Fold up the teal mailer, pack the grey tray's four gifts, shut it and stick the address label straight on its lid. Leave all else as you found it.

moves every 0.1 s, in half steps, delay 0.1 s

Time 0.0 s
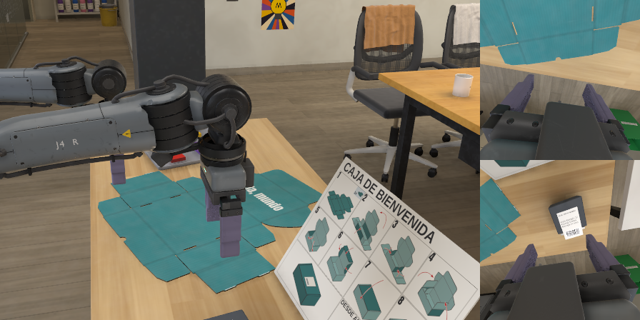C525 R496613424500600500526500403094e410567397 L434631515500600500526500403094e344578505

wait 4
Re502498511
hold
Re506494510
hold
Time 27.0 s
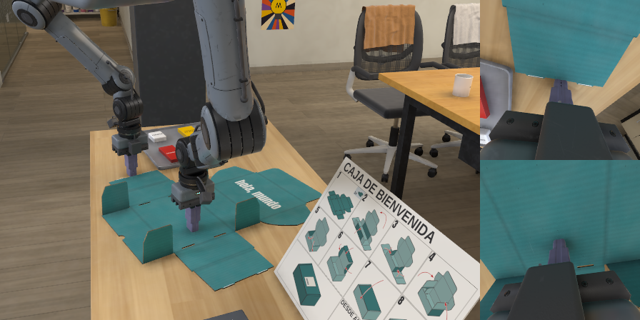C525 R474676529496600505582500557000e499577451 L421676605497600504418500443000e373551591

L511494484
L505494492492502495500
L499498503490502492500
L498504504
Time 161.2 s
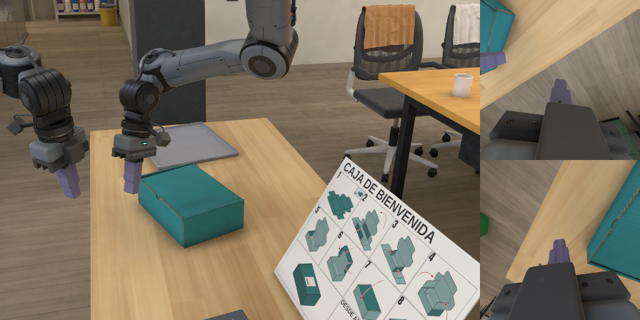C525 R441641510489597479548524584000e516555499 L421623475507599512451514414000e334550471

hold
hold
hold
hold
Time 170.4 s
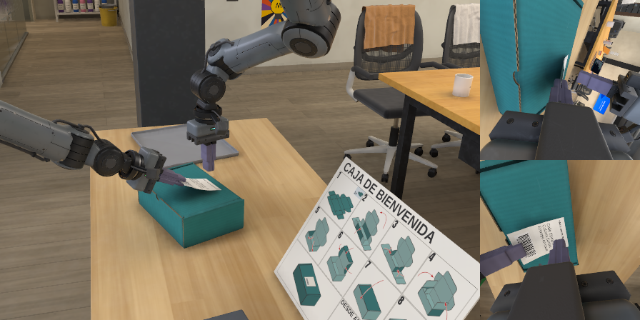C525 R483645549500600500582500557000e535546504 L467648538572550549541413528000e377568459

R493540497 L498518497
R497532499
R500524500501502502500
R500518500 L498502501
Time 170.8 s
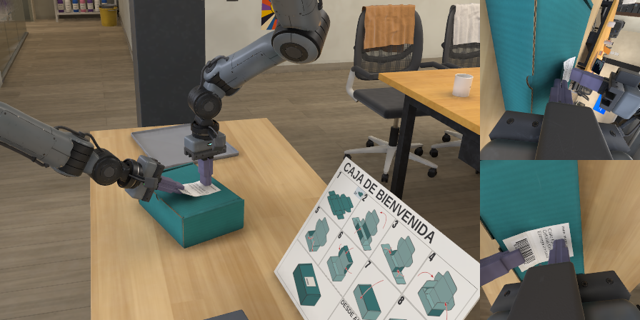C525 R481654548501600500582500557000e530548504 L466652538572549549541413528000e378568460

R501510497500500500500
hold
hold
hold
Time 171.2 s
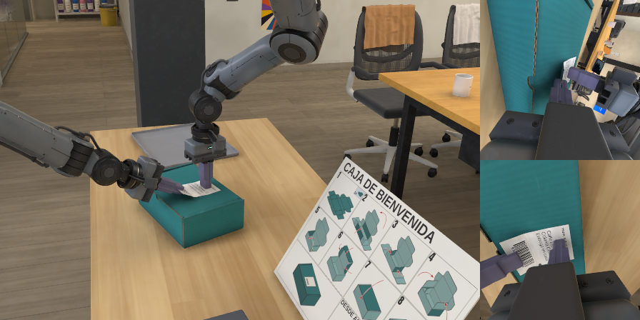C525 R481656548500600500583500556000e530549504 L466652538572550549541413528000e378567460

L500496500500500500516
L500494500
hold
L497500499
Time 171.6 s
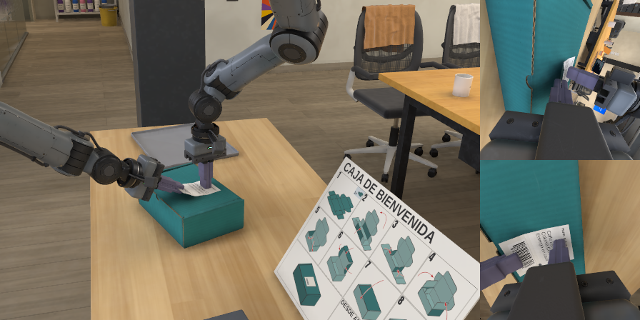C525 R481656548500600500583500556000e530549504 L466651538572550549541413528000e378568460

L486500492
L475500482
L470500478e469498484
L470498478500500500534
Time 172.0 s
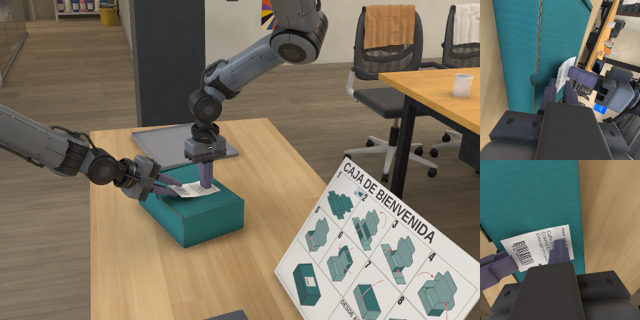C525 R481656548500600500583500556000e530549503 L463651536572550549541413528016e376567458

L466488479
R498506497 L463476473
R487492489 L450466465
R473480479 L444450462
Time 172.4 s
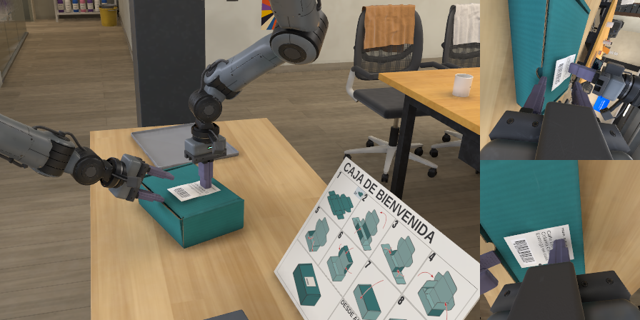C525 R481656548500600500583500556000e530549503 L457648532572549549541413528050e368566452

R464488475 L451440466
R467508480 L457444472
R477518486 L472466482
R494518494
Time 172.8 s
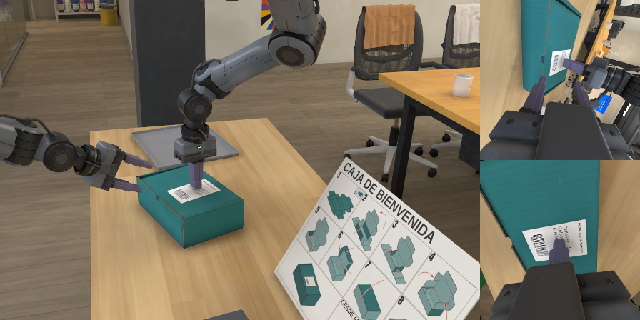C525 R474655543500600500583500556000e528550502 L446636524571550549541413529050e353561441

R503510501
R500506500
R489492493e502498503
R475480482
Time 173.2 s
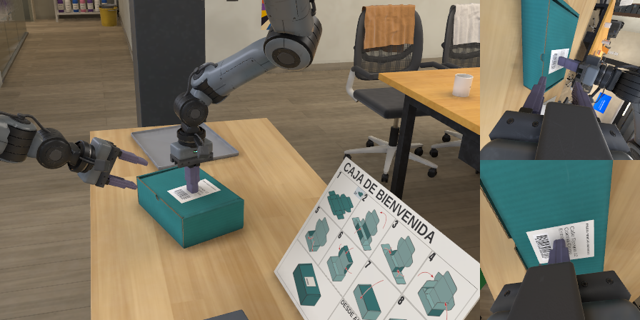C525 R473656542500600500583500556000e527551502 L444635523572550549541413528050e352561440

R465488477
R465508477
R477520486
R492518495
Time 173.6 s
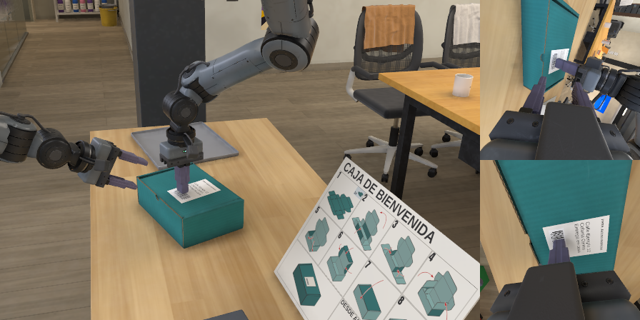C525 R467655538500600500583500556000e525552501 L444635523572550549541413528050e352561440

R500510500
R501504502
R501480502
R503452501500500500540
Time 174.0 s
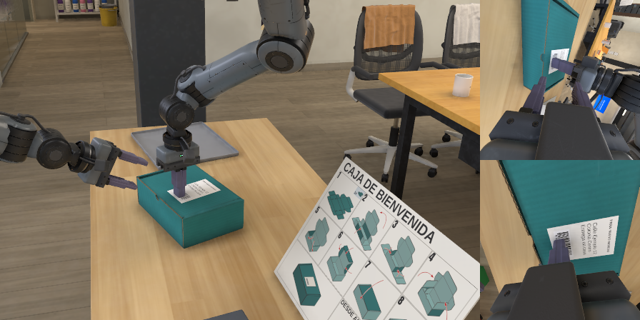C525 R465656537500600500583500556000e523553501 L444635523572550549541413528050e352561440

R510424505500500500540
R513410511500500500540e531482512
R517404513500500500540e529476520
R517410513500500500540e526466531
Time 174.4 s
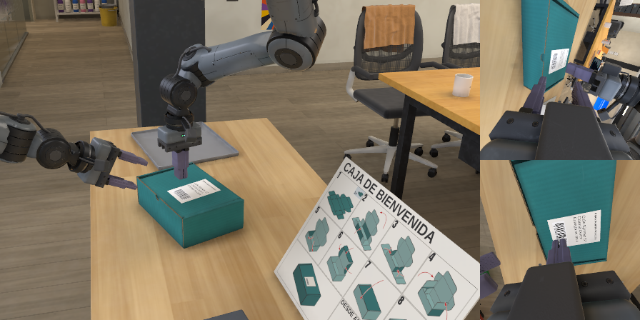C525 R467641538500600500583500556009e529550502 L444635523572550549541413528050e352561440

R511444507499500498527e514472527
hold
R498500497 L499500498
hold
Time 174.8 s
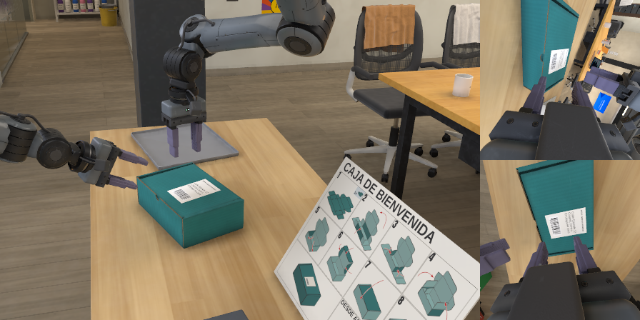C525 R470629540500600501583499556050e533545506 L444635523572550549541413528050e352561440

hold
hold
hold
hold
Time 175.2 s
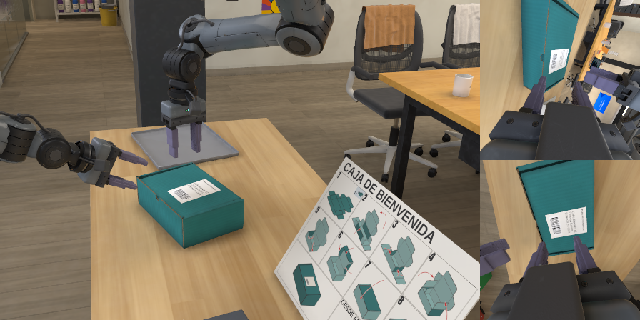C525 R469629540500600500583500556050e533545506 L444635523572550549541413528050e352561440

hold
hold
hold
hold
